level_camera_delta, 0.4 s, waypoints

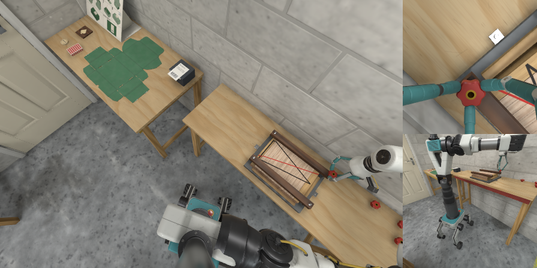R 592 862 142, 0 100 1, -91 0 42, 29, tips 0 -20 198, 19 11 199, -19 11 199. Base. Head 20 69. Camera 1787, -1 93 37, 100 1 0

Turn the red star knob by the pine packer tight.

R498499499500584500522t500542481i448470468m552472469 B500500500
